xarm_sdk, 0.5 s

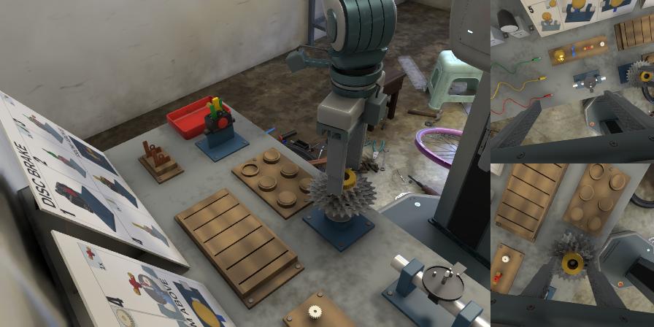R 571 61 968, -1 0 -100, -91 -42 0, 61. L 589 344 1163, 0 0 -100, 0 -100 0, 128. Base. Camera 926 420 1430, -33 -68 -66, -86 50 -8
right.set_servo_cartesian([571.3, 61.1, 968.3, 179.8, 0.2, -64.9])
right.set_gripper_position(402)
left.set_servo_cartesian([588.6, 343.5, 1163.3, 179.9, 0.1, 0.1])
left.set_gripper_position(850)
base.move(0.0, 0.0, 0.0)

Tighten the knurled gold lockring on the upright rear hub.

right.set_servo_cartesian([563.6, 54.4, 1025.3, 180.2, 0.2, -65.0])
right.set_gripper_position(667)
left.set_servo_cartesian([588.9, 343.2, 1163.2, 180.0, 0.1, 0.1])
base.move(-0.2, 0.0, 0.0)
